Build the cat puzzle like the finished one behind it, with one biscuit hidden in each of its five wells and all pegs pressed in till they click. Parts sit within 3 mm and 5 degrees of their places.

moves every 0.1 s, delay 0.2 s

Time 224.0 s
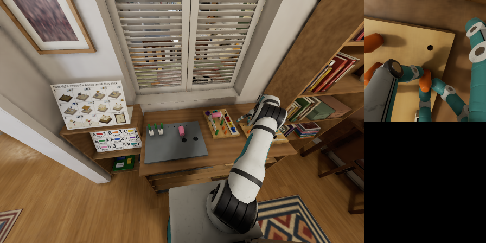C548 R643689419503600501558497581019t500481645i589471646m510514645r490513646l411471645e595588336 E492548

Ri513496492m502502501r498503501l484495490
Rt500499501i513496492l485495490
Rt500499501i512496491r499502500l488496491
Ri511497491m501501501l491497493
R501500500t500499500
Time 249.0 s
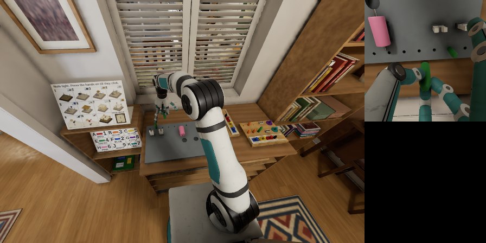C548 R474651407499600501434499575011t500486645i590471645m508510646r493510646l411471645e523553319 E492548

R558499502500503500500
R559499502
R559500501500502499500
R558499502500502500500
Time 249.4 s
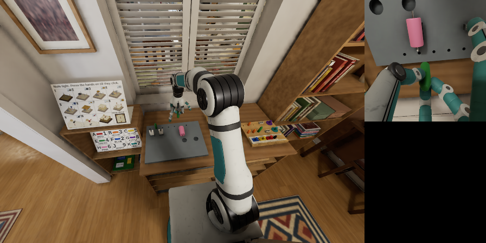C548 R499650408499600501436499577011t500486645i590471645m508510646r493510646l411471645e533547317 E492548

R557499502500502500500
R558499502500503499500
R558500502
R558500502500502500500
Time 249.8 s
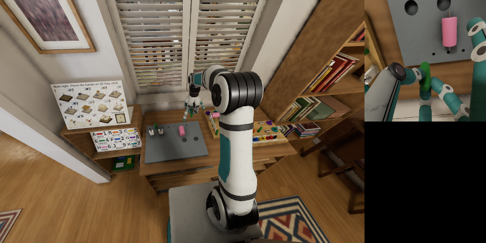C548 R523649410499600501439499579011t500486645i590471645m508510646r493510646l411471645e542545315 E492548

R558500502500502500500
R558499501500502500500
R558500501501502500500
R558500502501503499500
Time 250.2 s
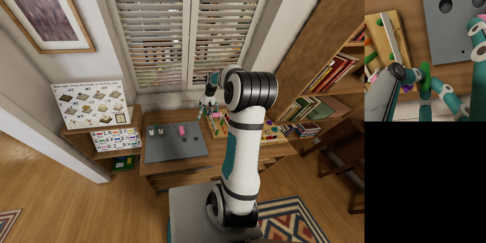C548 R545649411500600501441499581011t500486645i590471645m508510646r493510646l411471645e550545316 E492548

R558500503500503499500
R558499503500502500500
R558500502500502500500
R558501501500502500500
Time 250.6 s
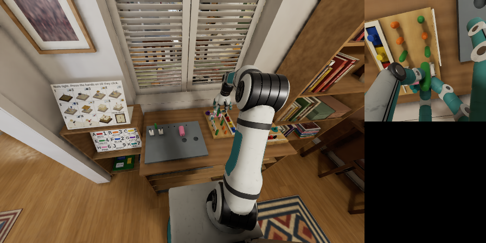C548 R572649413500600502444498583011t500486645i590471645m508510646r493510646l411471645e559546317 E492548

R558502502500502499500
R557504502501502499500
R556508502501502500500i499500500r519470471
R556512502500503500500
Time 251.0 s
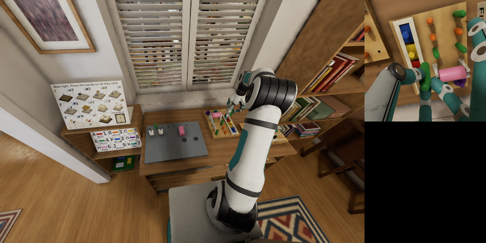C548 R597649415500600502447499585011t500486645i590471645m508510646r493510646l411471645e569551321 E492548

R554519502
R551527502500502499500
R543535502
R533544502501501500500
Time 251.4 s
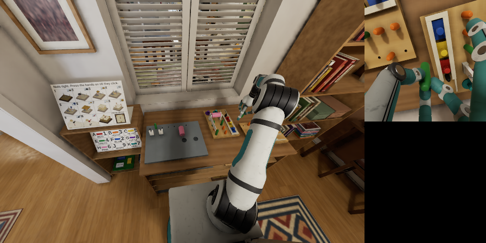C548 R620655416499600502449498586011t500486645i589471645m508510646r492510646l411471645e580560326 E492548

R521543501501501500500
R510534500
R503520499
R501509499
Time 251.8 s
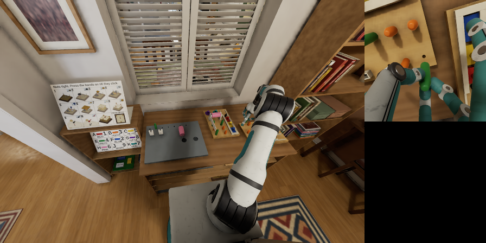C548 R631670417499600502451498587011t500486645i589471645m508510646r492510646l411471645e588572331 E492548

R501502499
hold
hold
R501507500
R500512499
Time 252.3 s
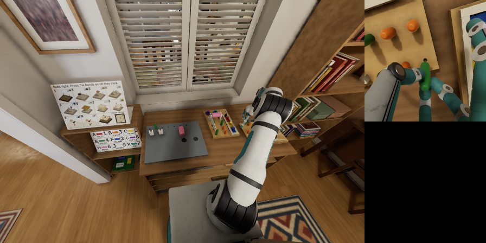C548 R632675417500600502451498587011t500486645i589471645m508510646r492510646l411471645e589574332 E492548

R500514499
R501512499
R501509499
hold
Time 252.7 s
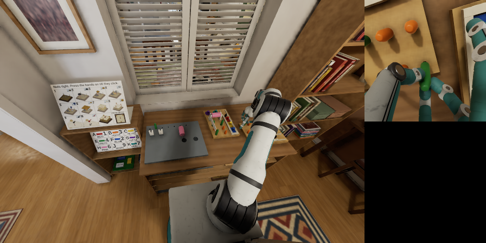C548 R632680417500600502451498587011t500486645i589471645m508510646r492510646l411471645e589576333 E492548

hold
R501507499
R501511499
R501513499t500535470r519470470
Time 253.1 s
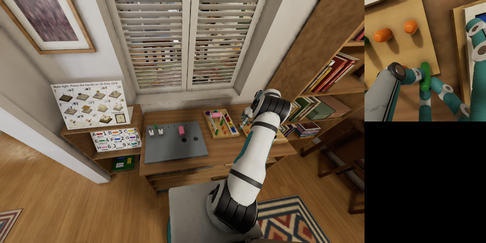C548 R632680417500600503451498587011t500486645i589471645m508510646r492510646l411471645e590576334 E492548

R501516499
R501518499
R501518499t500535469r521472472
hold
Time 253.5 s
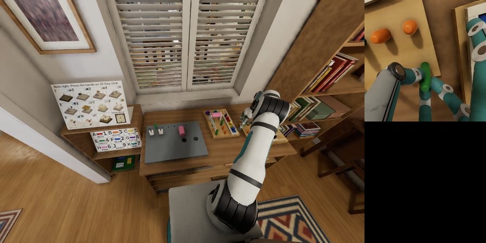C548 R632682418500600503451498587010t500486645i589471645m508510646r493510646l411471645e590578335 E492548

R501518499
hold
hold
R501514498
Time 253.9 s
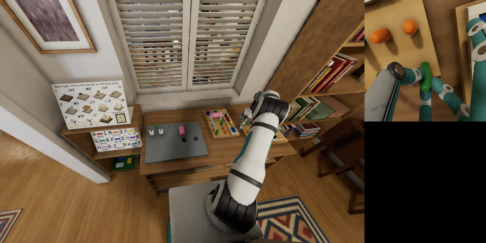C548 R633682419500600503451498587010t500486645i589471645m508510645r493510645l411471645e591578336 E492548

R501510498
R501506499
R501503499t500528478m484478480r516478480
R501502499t500511494m494492495r506492495
Rt500499500m499500500r501500500
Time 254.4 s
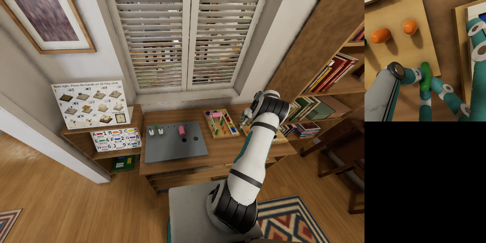C548 R632682418500600502451498587010t500486645i589471645m508510645r493510646l411471645e590578335 E492548

Rm500500499r500500499
Rt500500499m500500499r500500499
Rt500500499m500500499r500500499
Rt500498500i502499499m502502500r498502500l498499499
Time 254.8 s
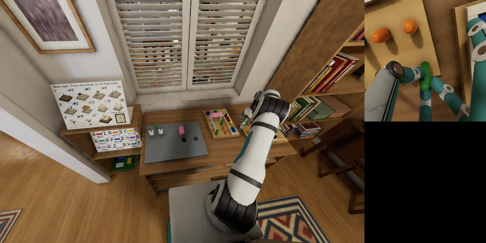C548 R632682417500600502451498587014t500483645i589471645m509511646r492512646l411471645e590577334 E492548

Rt500497500m502503500r498503500
hold
R501501499i507498497m502503500r498503500l493498497
Rt500499501i514496492m501502501l488496493
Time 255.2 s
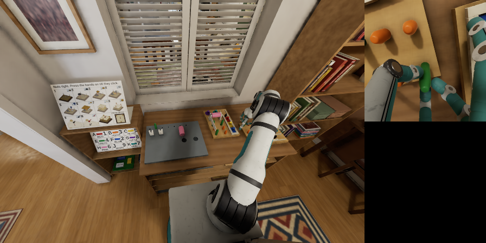C548 R632683417500600502451498587020t500481645i590471644m511514645r490514646l410471644e590577334 E492548

Ri515495490m501502501r498502501l487496492
Rt500499501i512496491l487496491
Ri510497492l490497492
Rl492497494
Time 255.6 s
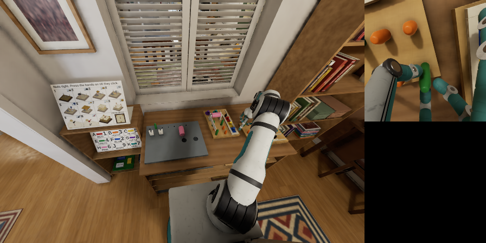C548 R632682417500600502451498587025t500480646i604466636m512516646r488516646l398467637e590577334 E492548

R501500499
R501493499i502499498
R501484499l499500499
R499474499
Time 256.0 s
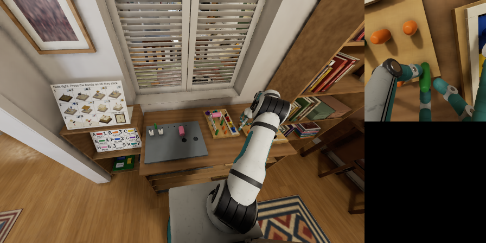C548 R632682417500600502451498587025t500479646i612464630m512516646r488517647l388463630e590577334 E492548

R495469499
R480467499
R464469498m500501500
R452476497499500500500
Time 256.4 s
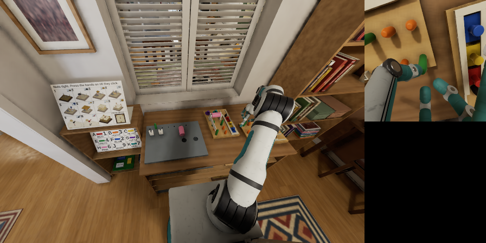C548 R631672417500600503451498587025t500479646i612463629m512516646r488517647l388463629e588572332 E492548

R448486496
R446493497
R445497497
R445499497
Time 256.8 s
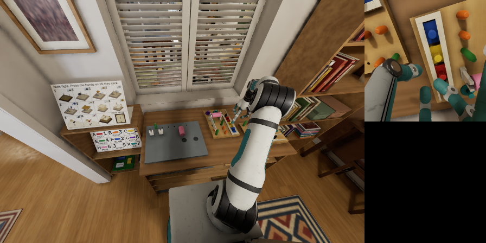C548 R609661416501600502451499587026t500479646i613463629m512517646r488517647l388463629e578560327 E492548

R445500496
R445501496
R445501497
R445501497
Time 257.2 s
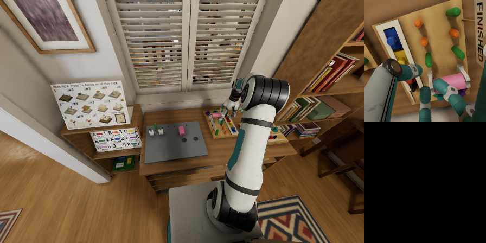C548 R584660414501600502451499587026t500479646i613463629m512517646r488517647l388463629e567553323 E492548

R445501497
R445501496
R445500497
R445501496499500501500
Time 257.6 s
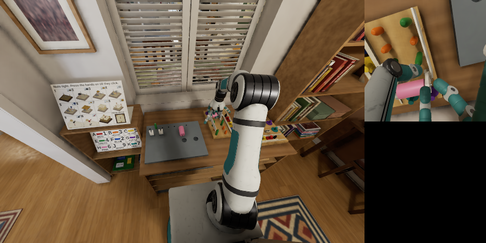C548 R560660413501600502451499587026t500479646i613463629m512517646r488517647l388463629e557549321 E492548

R445501496
R445501497
R445500497
R445501496
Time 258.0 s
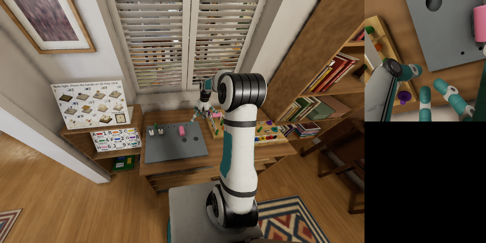C548 R535660411501600501451500587026t500479646i613463629m512517646r488517647l388463629e548548320 E492548

R445501496
R446501496
R446500497
R445500497
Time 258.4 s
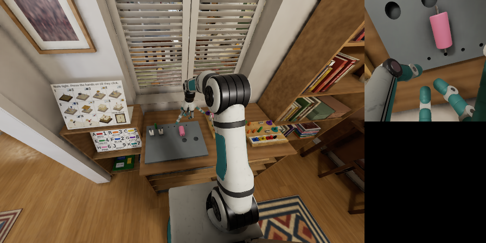C548 R511660410501600501451500587026t500479646i613463629m512517646r488517647l388463629e539549320 E492548

R445501496
R445501496
R446501496
R446502496
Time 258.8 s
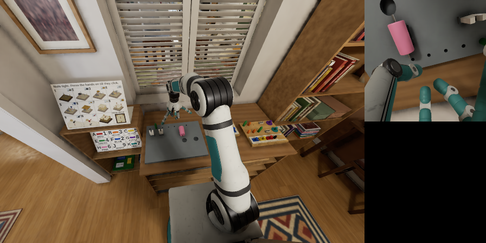C548 R487661408501600501451500587026t500479646i613463629m512517646r488517647l388463629e529552321 E492548

R446504496
R448511496
R454518497
R470522497
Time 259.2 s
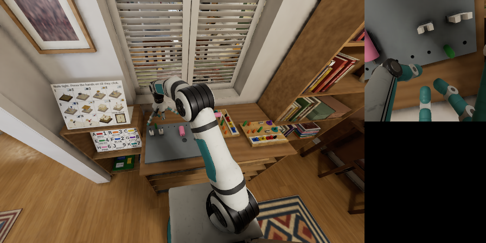C548 R463662407501600501451500587026t500479646i613463629m512517646r488517647l388463629e518559323 E492548

R487520498
R498512498500500501500
hold
R502500499
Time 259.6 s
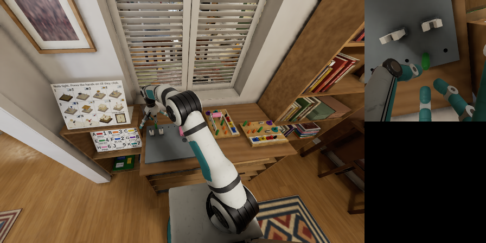C548 R451670406501600500451500587026t500479646i613463629m512517646r488517647l388463629e510567326 E492548

hold
R502501499
R502506499
R502513499
R502522499
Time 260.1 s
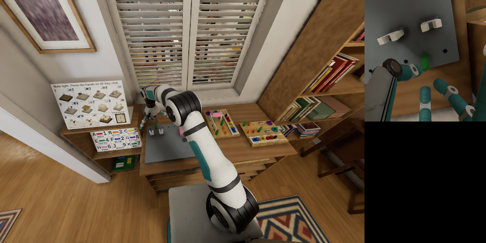C548 R451671406500600500451500587026t500479646i613463629m512517646r488517647l388463629e510568326 E492548

R502527499
R502522499
R502514498
R502506498
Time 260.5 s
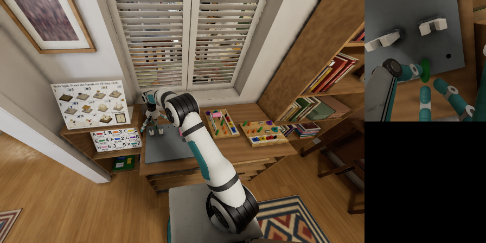C548 R451681406500600500451500587026t500479646i613463629m512517646r488517647l388463629e508572328 E492548

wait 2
Rt500501500m499499500r501499500
Rt500504500m497496500r503496500
hold
Rt500504501m497496500r503496500
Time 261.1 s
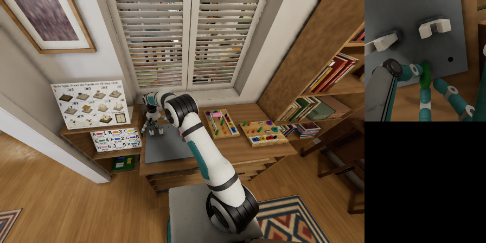C548 R451683406500600500451500587025t500480646i613463629m512517646r488516647l388463629e508573329 E492548

Rt500504501m497496500r503495500
Rt500505500m497496500r503495500
Rt500508496i499500501m496494497r504494496
Rt500523483i496501504m488483486r513483485l504501504
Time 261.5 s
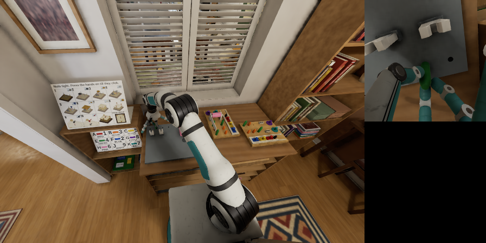C548 R451683407500600500451500587015t500484648i613463629m509513647r491512648l388463629e508573329 E492548

Rt500535470i494502505m481474474r520473473l506502505
Rt500537466i494502505m479471470r521471470l506502505
Ri494502505m480472471l506502505
Rt500535468i494502505l506502505
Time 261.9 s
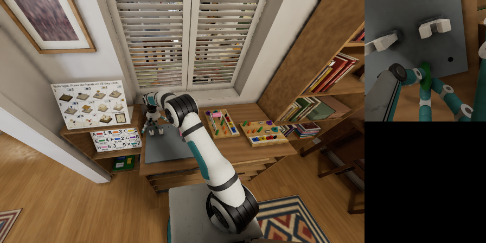C548 R451683406500600500451500587011t500487646i608465633m508512646r492511646l392465633e508573329 E492548

Ri494502504l506502505
Ri494502504l506502504
Ri494502504l505502503
Ri493502504l504501502
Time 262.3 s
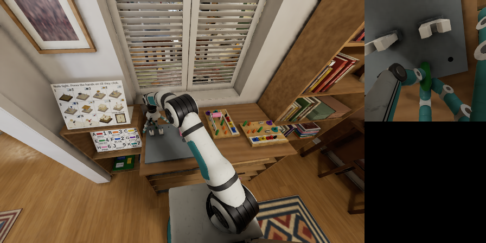C548 R451683406500600500451500587011t500487645i601467639m508512646r492511646l398467639e508573329 E492548

Ri494502504l505502503
Rt500534469m481471471l505502503
R502499498i497501502l505502503
Ri499501500
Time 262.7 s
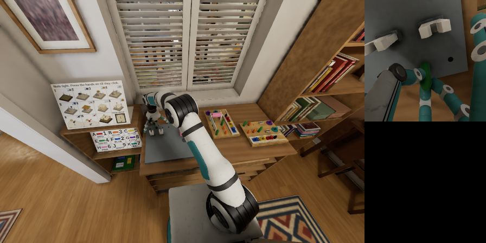C548 R451683406500600500451500587011t500487645i594469643m508512646r492511646l404469642e508573329 E492548

hold
hold
R501492498i498501501l501500500
R502482498
R505469498
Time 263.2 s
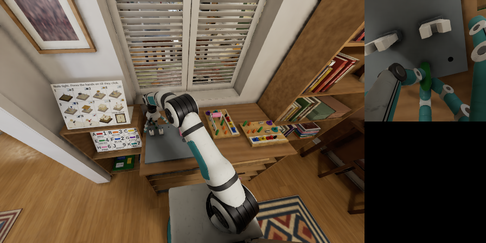C548 R451683406500600500451500587011t500487645i592470644m508511646r492511646l408470644e508573329 E492548

R511461499i498500501r521472471l502500501
R523458500500501500500
R535461501
R545467501500502500500
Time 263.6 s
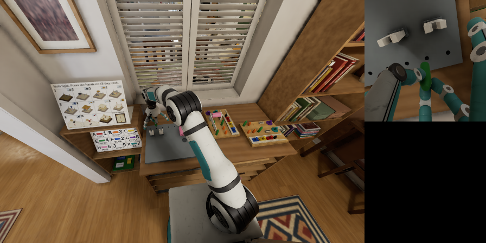C548 R453671406500600501451499587011t500487645i590471645m508511646r492511646l409471645e511567326 E492548

R550475501
R553481501500502500500
R554485501500503500500
R555489501
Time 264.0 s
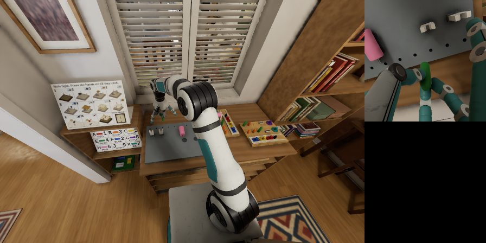C548 R467658407500600501453499588011t500487645i589471645m508511646r492511646l411471645e521555321 E492548

R556491501500502500500
R557493502500503500500
R557495502
R556497501500502500500
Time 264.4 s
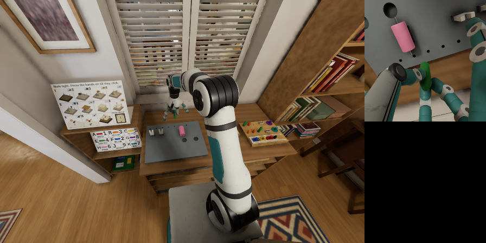C548 R493651408499600501456499590011t500487645i589471645m508511646r492511646l411471645e532548317 E492548

R556498501500503500500
R556498501
R557499501500502500500
R557499501500503500500
